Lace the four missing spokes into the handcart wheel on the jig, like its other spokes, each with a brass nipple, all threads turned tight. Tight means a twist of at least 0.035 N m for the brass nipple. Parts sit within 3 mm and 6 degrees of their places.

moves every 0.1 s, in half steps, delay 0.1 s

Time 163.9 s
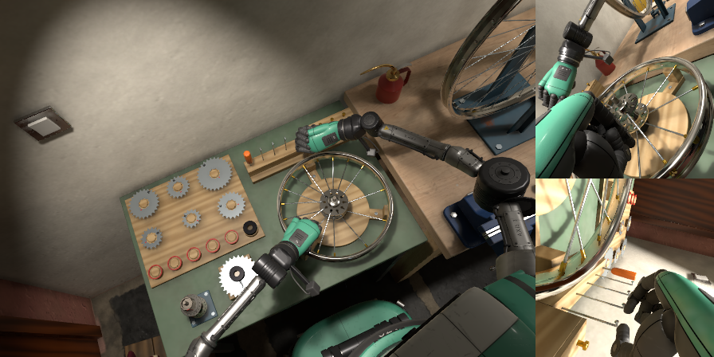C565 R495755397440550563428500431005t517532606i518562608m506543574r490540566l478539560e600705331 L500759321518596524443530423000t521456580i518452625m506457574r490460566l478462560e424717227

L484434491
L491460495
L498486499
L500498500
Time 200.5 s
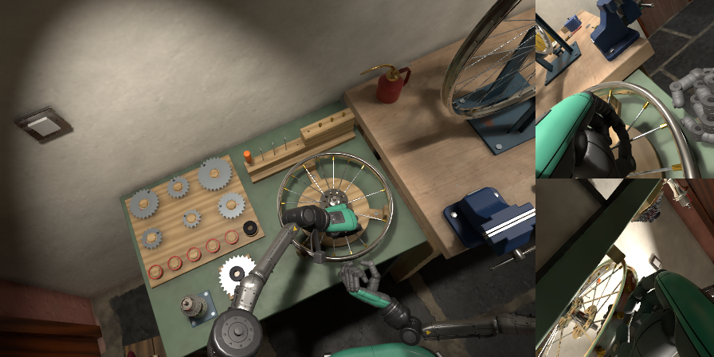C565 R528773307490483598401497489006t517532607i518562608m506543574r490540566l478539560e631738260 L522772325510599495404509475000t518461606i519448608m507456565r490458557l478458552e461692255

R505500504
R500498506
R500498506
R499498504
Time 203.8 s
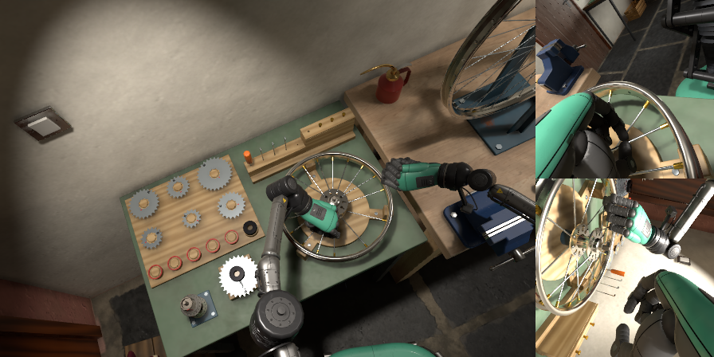C565 R552740362461550577411500455006t517532607i518562608m506543574r490540566l478539560e646699275 L508772325506599491407509536000t517463606i519446608m507456565r490458557l478459552e479701264

L500466500t500504500m499500506
L500466500m499500505l500500503
L494464498498494487500m500501504r500500502l500500502
L491462495497488473500m500500502l500501502
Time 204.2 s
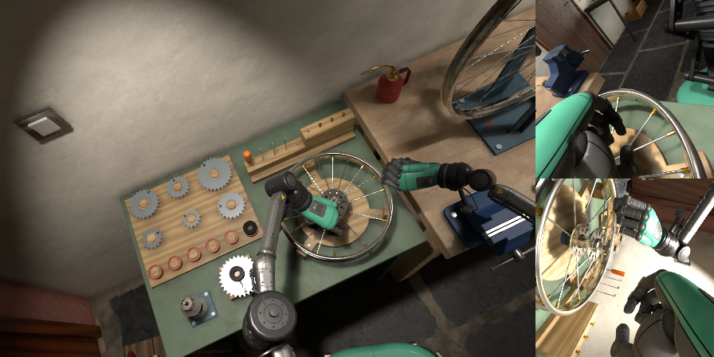C565 R553740361461550577411500455006t517532607i518562608m506543574r490540566l478539560e646699275 L508766326506599491407509536006t517468606i518438608m506456571r490459561l479460557e476697264

L488452492496484459500m500500501r500500502l501501503
L487440491495480448500i500500499m500500501r500500502l500500502
L489432488494482442500r500500502l500500501
L495428485494486439500r500500502
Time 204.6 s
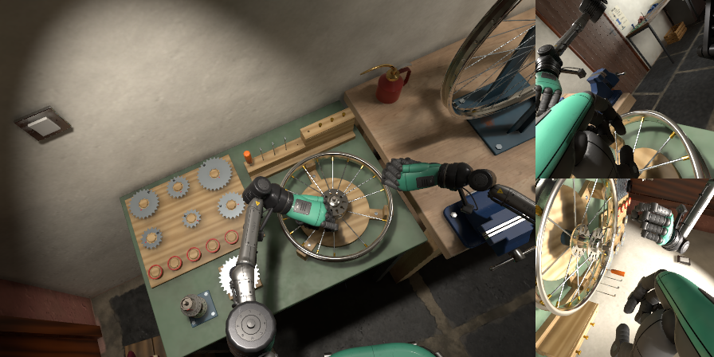C565 R553740361461550577411500455006t517532607i518562608m506543574r490540566l478539560e646699275 L506753324540591490412541523006t517468606i518438608m506457574r490459564l479461559e467698259

L502422483495490438500
L508418481498492438500r500501501
L515410476501496438500r500501501e466514468
L523404473502502439500
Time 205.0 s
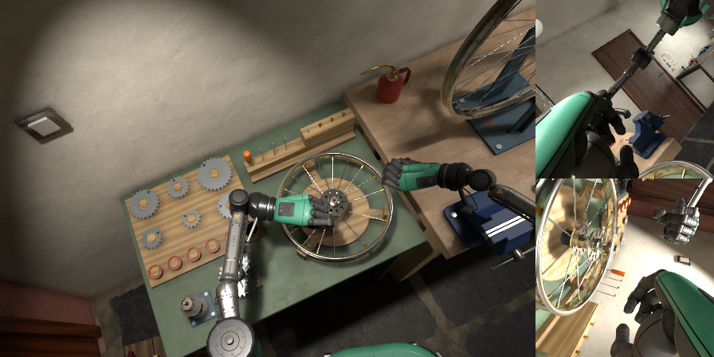C565 R553740361461550577411500455006t517532607i518562608m506543574r490540566l478539560e646699275 L509734321576564493437576516006t517468606i518438608m506457574r490459566l478461560e459703253

L533400471504506443500
L539400470505510449500
L545402470507512456500
L550404469508514460500
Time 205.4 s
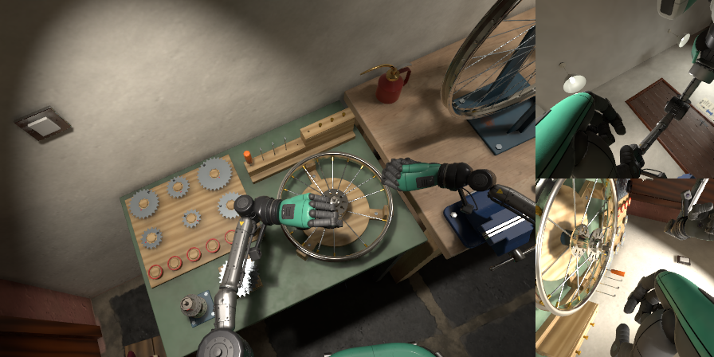C565 R553740361461550577411500455006t517532607i518562608m506543574r490540566l478539560e646699275 L516712314595530490472594522006t517468606i518438608m506457574r490460566l478461560e454705248

L553402469509516465500
L556404469510516469500e512492513
L560406467511518472500e518490518
L557410467509518474500e523492522
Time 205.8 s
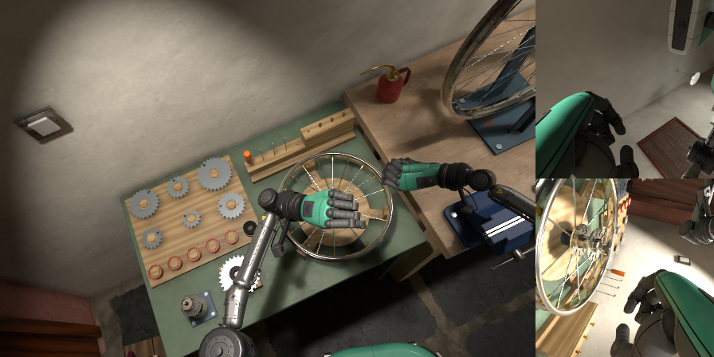C565 R553740361461550577411500455006t517532607i518562608m506543574r490540566l478539560e646699275 L528690307598507481499595530006t517468606i518438608m506457574r490460566l478461560e456705249

L546430474507514480500
L531452482505508485500
L515476492
L505492497501502498500
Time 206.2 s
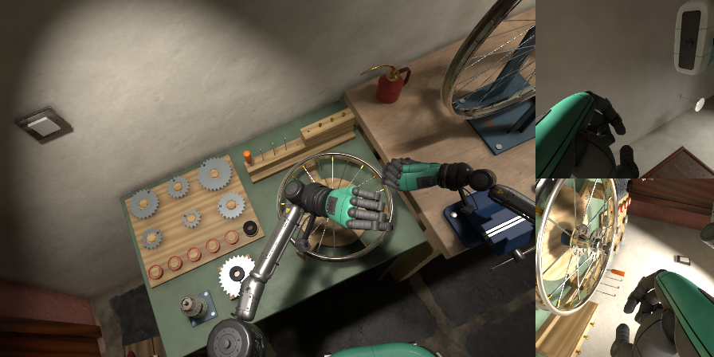C565 R553740361461550577411500455006t517532607i518562608m506543574r490540566l478539560e646699275 L537676302596495472514593534006t517468606i518438608m506457574r490460566l478461560e460703253

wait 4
R500500500
hold
R500500500
hold
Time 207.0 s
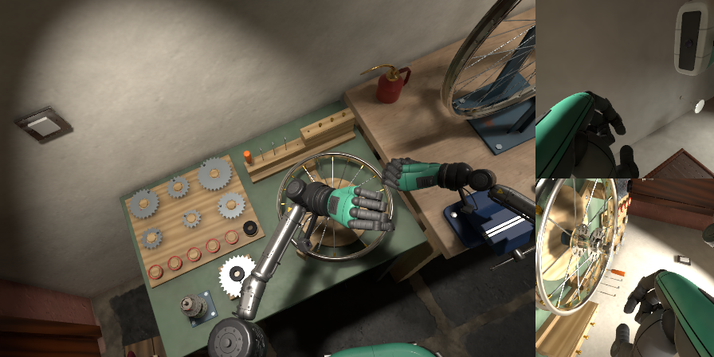C565 R553740362461550577411500455006t517532607i518562608m506543574r490540566l478539560e646699275 L537675302596496472515593535006t517468606i518438608m506457574r490460566l478461560e461703254

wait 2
B503500504
B509501510
B516503517
B522504522
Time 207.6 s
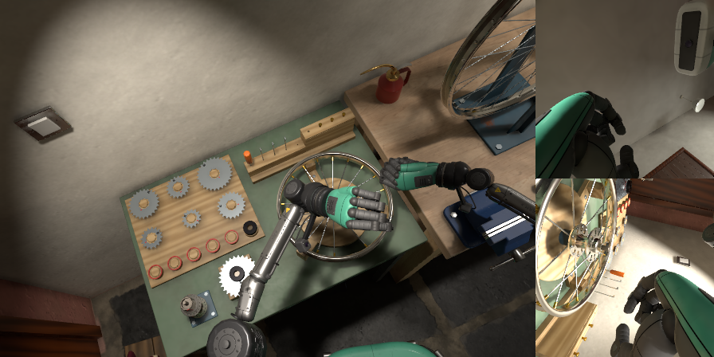C565 R550740362460550577411500454006t517532607i518562608m506543574r490540566l478539560e644699277 L536675302596496473514593535006t517468606i518438608m506457574r490460566l478461560e459703254

B527505528
B531506532
R499500502 B533507535
B534507537
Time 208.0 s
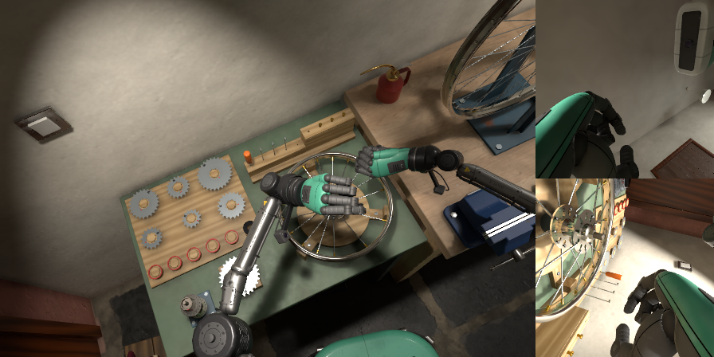C565 R533740373454550573415500447006t517532607i518562608m506543574r490540566l478539560e634699295 L523675312598496481511593536006t517468606i518438608m506457574r490460566l478461560e452703256

B535506538
L498500499 B534506536
B531506533
B528506530
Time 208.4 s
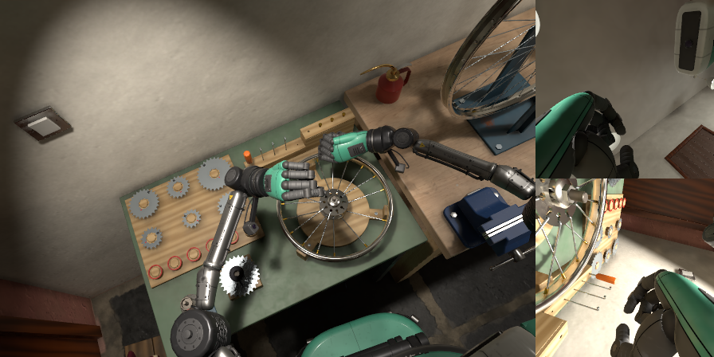C565 R509740383446550568422500438006t517532607i518562608m506543574r490540566l478539560e618699317 L505675322600496492507593537006t517468606i518438608m506457574r490460566l478461560e441703258

B524504526
B518503520
B512502513
hold
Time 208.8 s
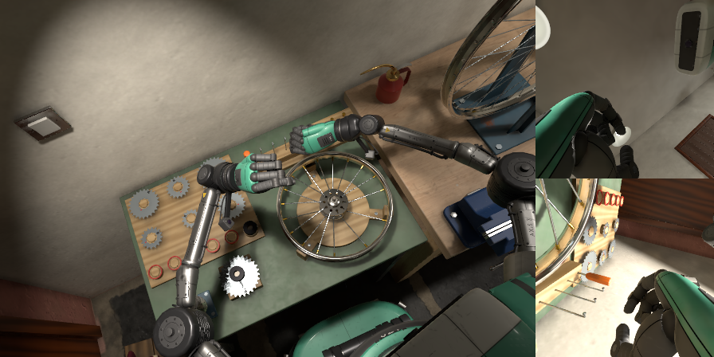C565 R490741389441550563427500432006t517532607i518562608m506543574r490540566l478539560e605699331 L492676328600495500504593537006t517468606i518438608m506457574r490460566l478461560e433703259

hold
hold
hold
hold
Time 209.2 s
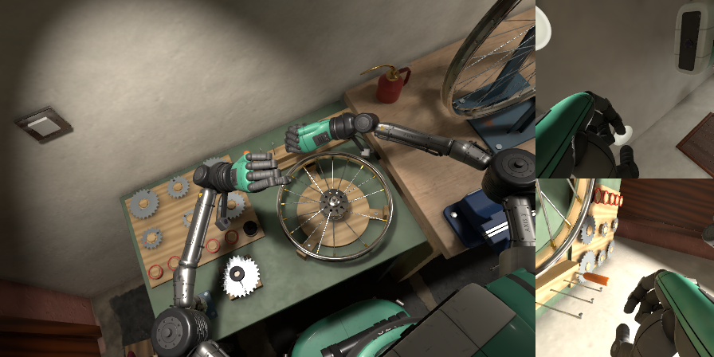C565 R489740389440550563428500431006t517532607i518562608m506543574r490540566l478539560e603699333 L491675327600496501504593537006t517468606i518438608m506457574r490460566l478461560e432703259

hold
R492532509
R485560514
R483574517
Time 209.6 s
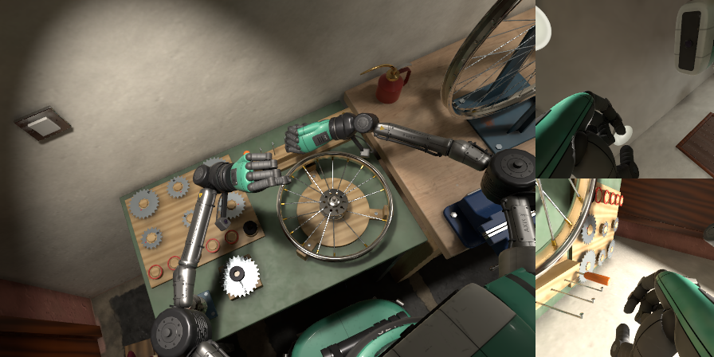C565 R488743390440550563428500431006t517532607i518562608m506543574r490540566l478539560e602701333 L491676328600496501504593537006t517468606i518438608m506457574r490460566l478461560e432703259

R484566518
R491542511
R496514505500502500500
hold
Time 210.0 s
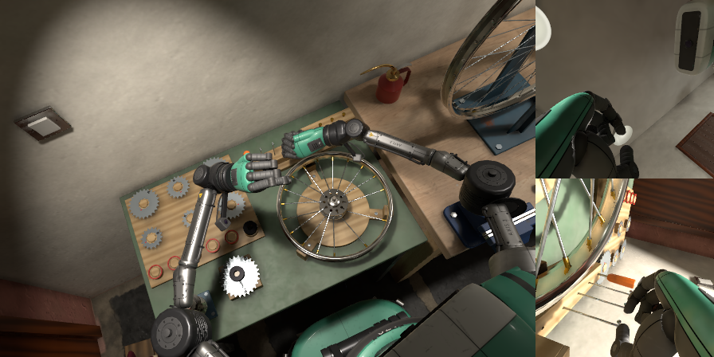C565 R485756393440550562428500431006t517532607i518562608m506543574r490540566l478539560e594710331 L491676328600496501504593537006t517468606i518438608m506457574r490460566l478461560e432703259

R501498498
hold
hold
R487510512
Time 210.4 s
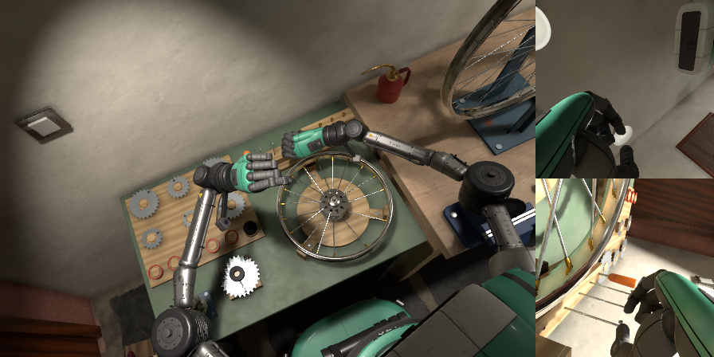C565 R485756393441550563427500431006t517532607i518562608m506543574r490540566l478539560e594710331 L491675328600496501504593537006t517468606i518438608m506457574r490460566l478461560e432703259

R476520524
R476520522
R485512514
R492506506
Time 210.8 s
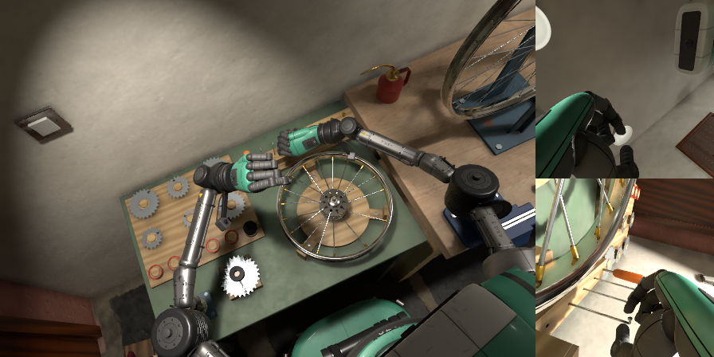C565 R481760397440550563428500431006t517532607i518562608m506543574r490540566l478539560e585712330 L491676328600496501504593537006t517468606i518438608m506457574r490460566l478461560e432703259

R499500502
hold
Rt500502500i500497500
Rt500505500i500495500
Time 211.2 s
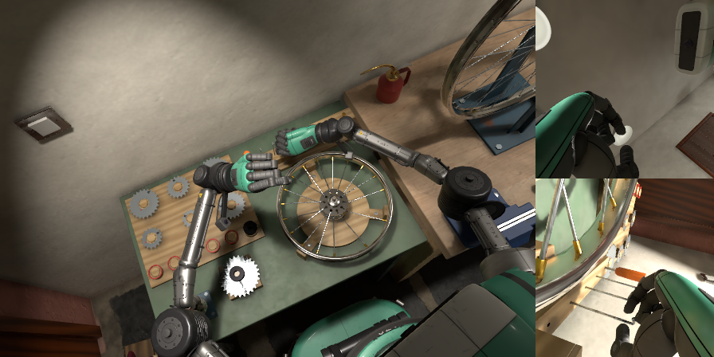C565 R480760398441550563427500431006t517532607i518562608m506543574r490540566l478539560e583713330 L491675328600496501504593537006t517468606i518438608m506457574r490460566l478461560e432703259

hold
Ri501495500
Ri501495500
Ri501495500
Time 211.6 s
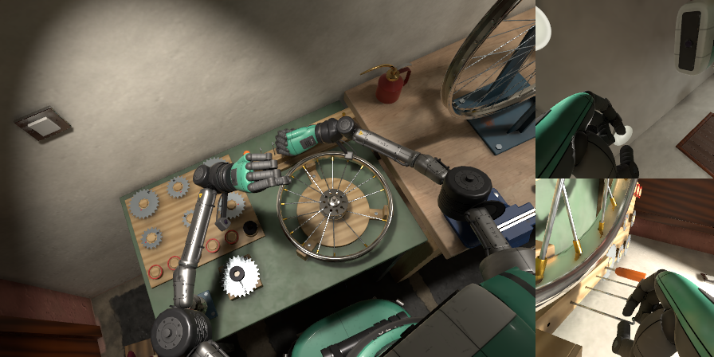C565 R480760398441550563427500431000t517537607i518557608m506543574r490540566l478539560e583713330 L491676328600496501504593537006t517468606i518438608m506457574r490460566l478461560e432703259

Rt500502500i500495500
hold
Rt500504500
Rt500505499
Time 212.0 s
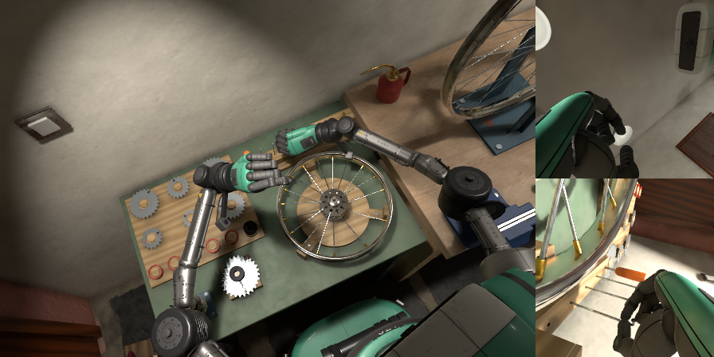C565 R480760398441550563427500431000t517538607i519552608m506543574r490540566l478539560e583713330 L491675328600496501504593537006t517468606i518438608m506457574r490460566l478461560e432703259

Rt500501499i500498499
Rt501502498i501495497m500500499r500500498l500500499
Rt501503497i501494496m500500497r500500497l501500497
R500498500
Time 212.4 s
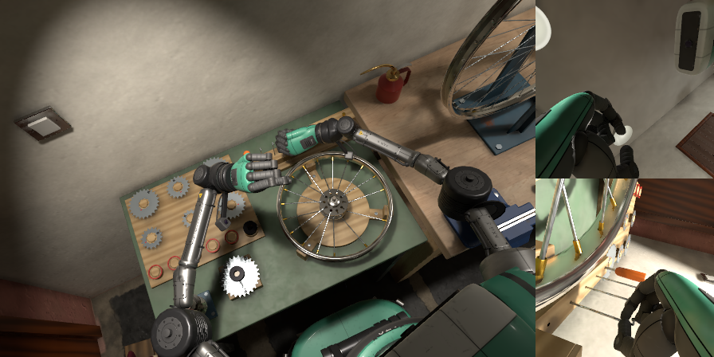C565 R480760398441550563427500431000t517539607i519552609m506543574r490540566l478539560e583712330 L491675328600496501504593537006t517468606i518438608m506457574r490460566l478461560e432703259

R500488500m500500497r500500497l501501497
R501476498m500500497r500500497l501500498
R501462498m500500497l500500498
R500450500m500500497r500500497l500500498
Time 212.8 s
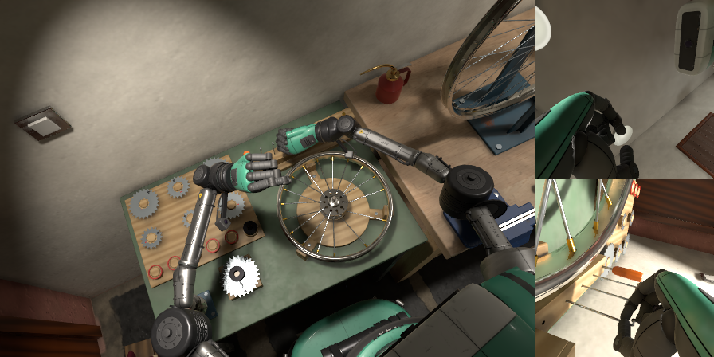C565 R480759398441550563427500431000t518538607i519552608m506543570r490540562l479540556e584711331 L491676328600496501504593537006t517468606i518438608m506457574r490460566l478461560e432703259

R500444500
R498446499m500500497r500501498l500501498
R500466500
R501488498
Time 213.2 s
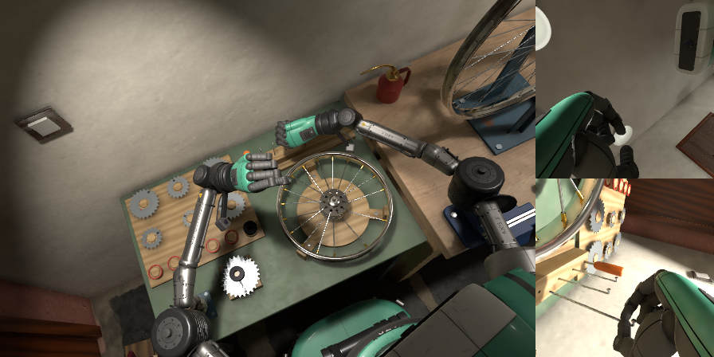C565 R480747398441550563427500431000t518538607i519552608m506543566r490540559l479540553e587705333 L491675328600496501504593537006t517468606i518438608m506457574r490460566l478461560e432703259

Rt500505498m500501499r500501499l500501499
hold
hold
R501488496497506510500 L498494499499498507500
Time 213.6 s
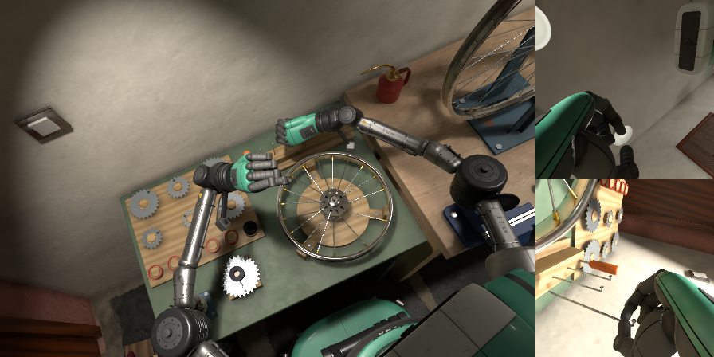C565 R480745398441550563427500431000t517539607i519552608m507544564r490541558l478541552e588704333 L491676328600496501504593537006t517468606i518438608m506457574r490460566l478461560e432703259

R502474491492514525500 L497492497497496513500
R506458484486522535500 L497494497498496509500
R510446477479526543500
R512434471474526546500
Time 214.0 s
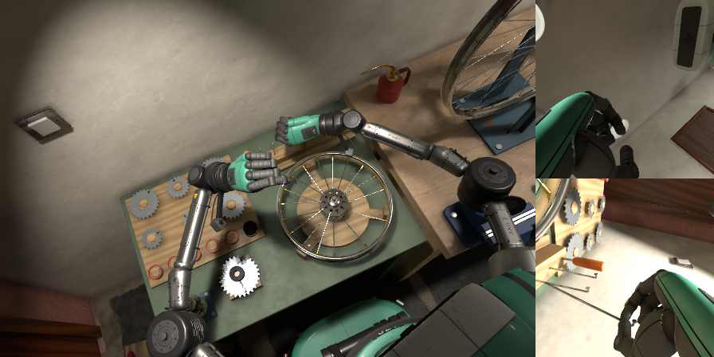C565 R481740396440545566422484439000t517539607i519552608m507544564r490542558l478541552e595708332 L490675328600501503498593536006t517468606i518438608m506457574r490460566l478461560e431701257

R512428465469522545500
R512420455463512542500
R514416446462502541500
R518412439463488537500
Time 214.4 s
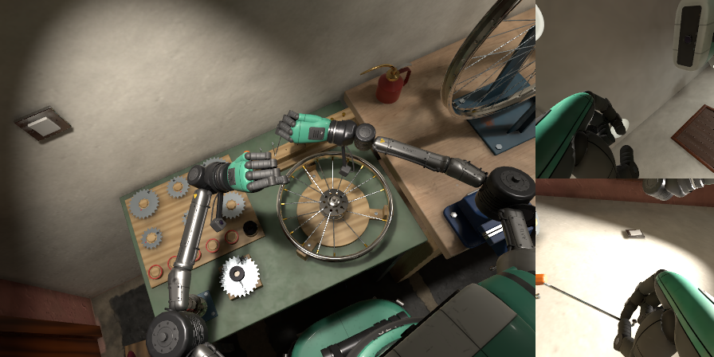C565 R483725388436540566425447460000t517539607i519552608m507544564r490542558l478541552e606714329 L490675328600501503498593536006t517468606i518438608m506457574r490460566l478461560e431701257

R521412436464476535500
R519418438470464532500
R518426439477456530500
R515432442481450528500
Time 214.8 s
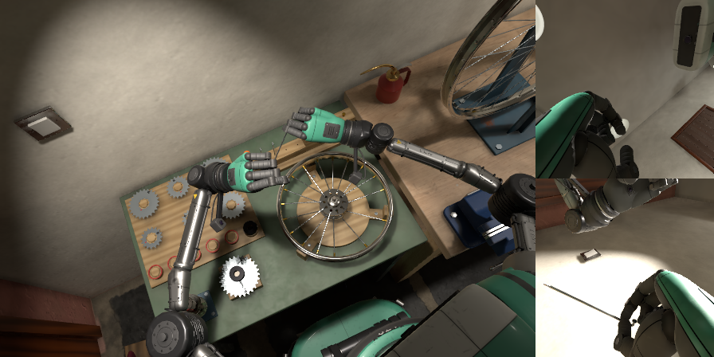C565 R487706374418537544448421468000t517539607i519552608m507544564r490542558l478541552e613717326 L490675328600501503498593536006t517468606i518438608m506457574r490460566l478461560e431701257

R514440444484448528500
R513446448487446528500
R512450449489446528500
R511452454491446526500
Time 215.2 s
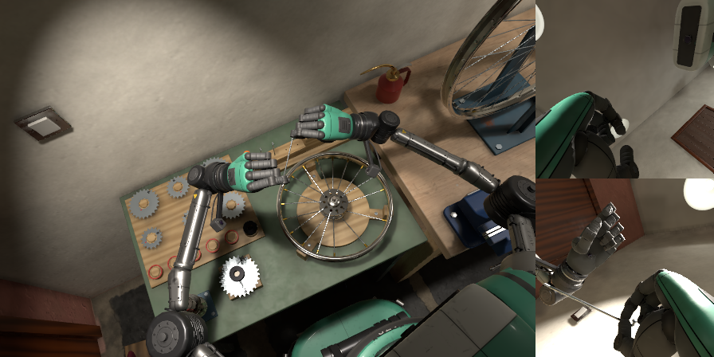C565 R489692361402521506478409465000t517539607i519552608m507544564r490542558l478541552e610719326 L490675328600501503498593536006t517468606i518438608m506457574r490460566l478461560e431701257

R508454454493446526500
R505458454496446526500
R505460454498446527500
R505460454501446527500
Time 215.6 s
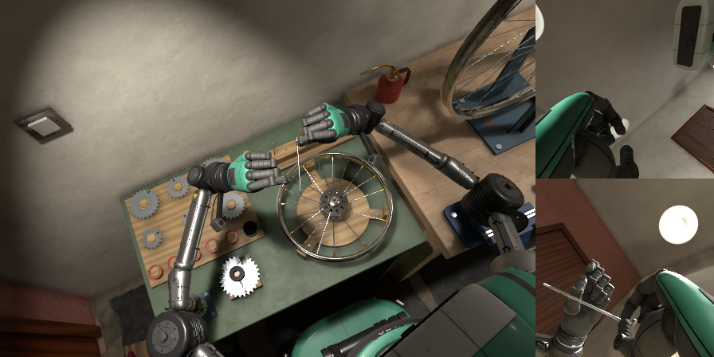C565 R492681349406501466510406468000t517539607i519552608m507544564r490542558l478541552e598719328 L490675328600501503498593536006t517468606i518438608m506457574r490460566l478461560e431701257

R504460456503448527500
R502468464503458521500
R501480474503472515500
R502490486502486507500
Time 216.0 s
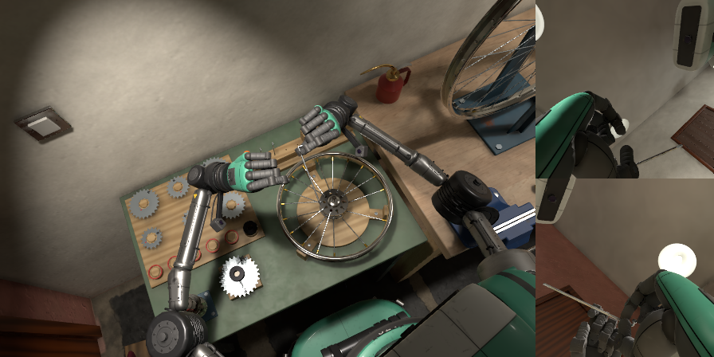C565 R494672339426486435538411476000t517539607i519552608m507544564r490542558l478541552e581715329 L490675328600501503498593536006t517468606i518438608m506457574r490460566l478461560e431701257

L503498500
hold
R500500500500500500500
hold
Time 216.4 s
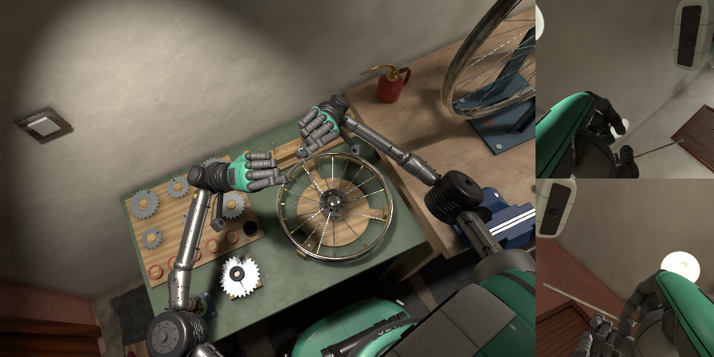C565 R494671337430484430542412478000t517539607i519552608m507544564r490542558l478541552e578714329 L491675328600501503498593536006t517468606i518438608m506457574r490460566l478461560e431701257

hold
hold
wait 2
L501498498
hold
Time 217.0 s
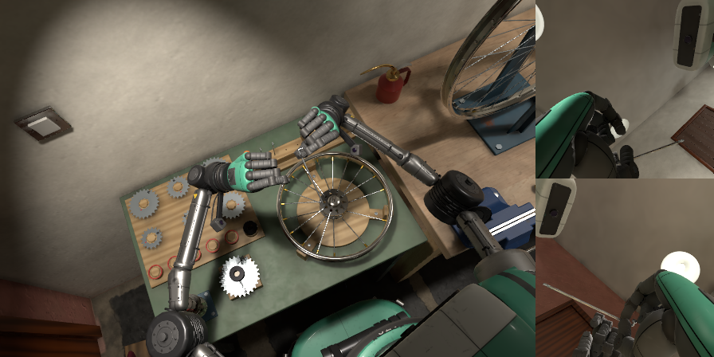C565 R494671337430484430542412478000t517539607i519552608m507544564r490542558l478541552e578714329 L491675328600501503498593536006t517468606i518438608m506457574r490460566l478461560e431701257

hold
L501500498
L503500500
L513504500505490504500
L524506500508480507500
L528506498510476506500
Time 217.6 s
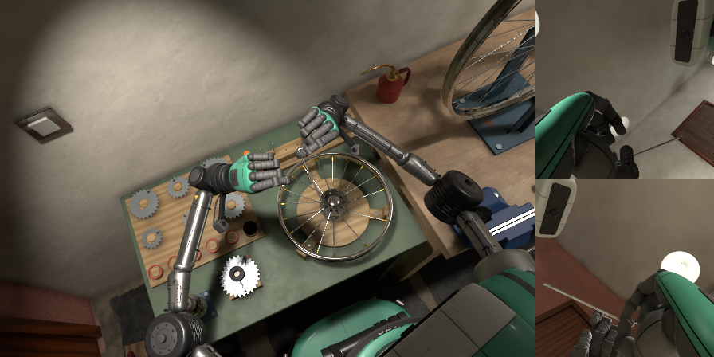C565 R494671338430484430542412478000t517539607i519552608m507544564r490542558l478541552e578714329 L493675328600503508494592538006t517468606i518438608m506457574r490460566l478461560e430701257

L528506498510476506500
L517504499507486504500
L506502500
hold
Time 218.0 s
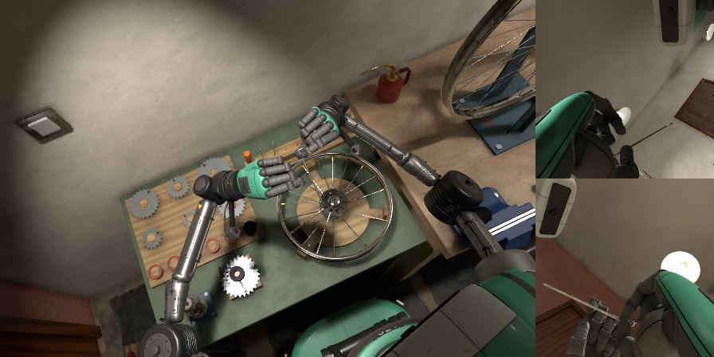C565 R494671337430484430542412478000t517539607i519552608m507544564r490542558l478541552e578714329 L497676328598506521486589542006t517468606i518438608m506457574r490460566l478461560e427702252

hold
hold
hold
L513500503501500496500
L522500508502502494500
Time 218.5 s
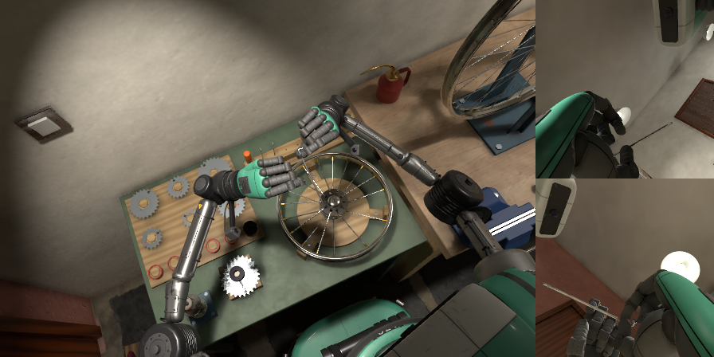C565 R494671337430484430542412478000t517539607i519552608m507544564r490542558l478541552e578714329 L497677328598506521486590542006t517468606i518438608m506457574r490460566l478461560e427702252

L523500507501504496500
L517500504501502498500
L510500501
hold
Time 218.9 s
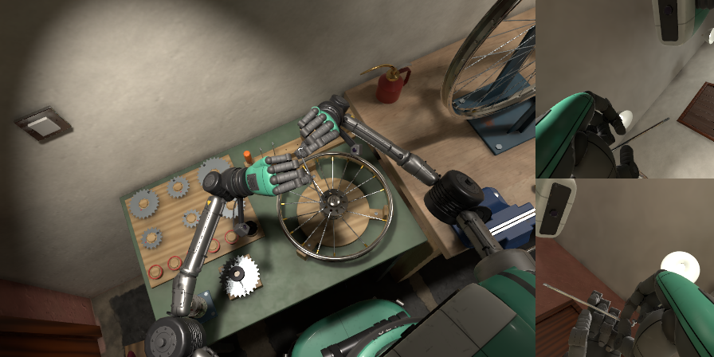C565 R494671338430484430542412478000t517539607i519552608m507544564r490542558l478541552e578714329 L501677330598502519489589544006t517468606i518438608m506457574r490460566l478461560e429703255

hold
Lt500497500i500502500
Lt500495500i500505500
hold
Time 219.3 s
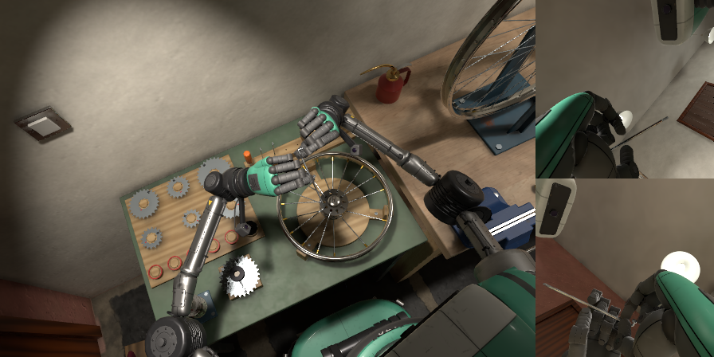C565 R494671337430484430542412478000t517539607i519552608m507544564r490542558l478541552e578714329 L502677329598502520489589544005t517468606i518438608m506457574r490460566l478461560e430703255

Li500505500
Li500505500
Lt500499500i500505500
Lt500498500i501505500
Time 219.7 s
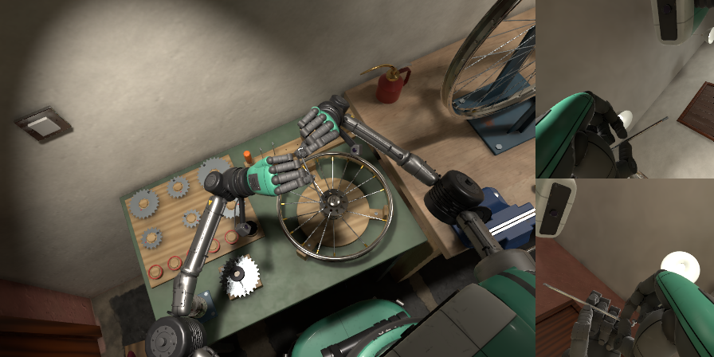C565 R494671337430484430542412478000t517539607i519552608m507544564r490542558l478541552e578714329 L502677329598502520489589544000t517463606i519444608m506457574r490460566l478461560e429703255

Lt500498500
Lt500496500
Lt500500499i500501499
Lt500498498i500503498m500500497r500500498l501499498
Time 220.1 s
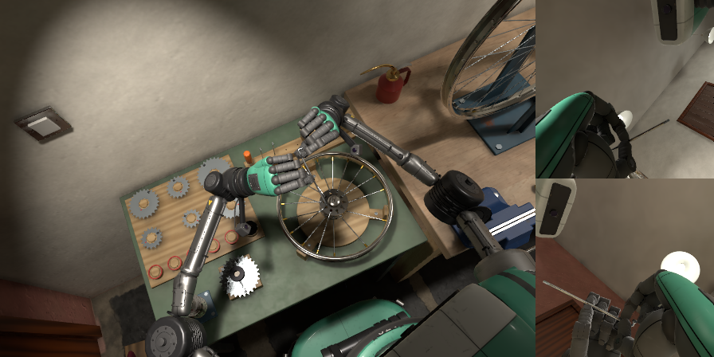C565 R494671337430484430542412478000t517539607i519552608m507544564r490542558l478541552e578714329 L502677329598502520489589544000t517461607i519448608m506457574r490460566l478461560e429703255

Lt501498498i501504497r500500497
Lt501496499i501504498m500500497l501500497
Rt501503499i501496498 Lm500500497r500500497l500500498
Rt500501499i500499499 Lt500496498m500500497r500500497l500500498
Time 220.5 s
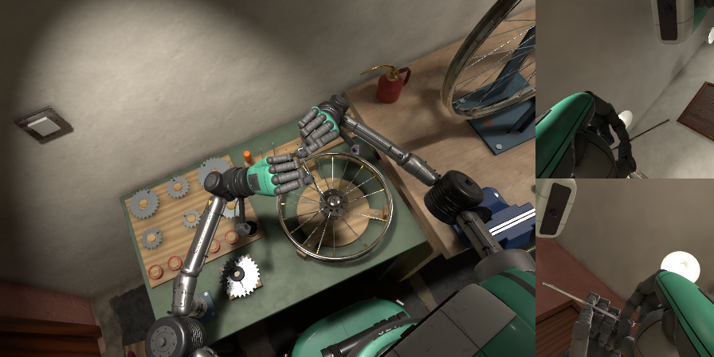C565 R494671337430484430542412478000t517539607i519552608m507544564r490542558l478541552e578714329 L502677329598502520489589544000t518462606i520448608m506457571r490460564l479460557e429703255

Rt500499500i500501500 Lm500500497r500500497l500500498
Rt500498500
Rt500497500i500502500 Lm500500497r500499497l500499498
Rt500497500i500503500
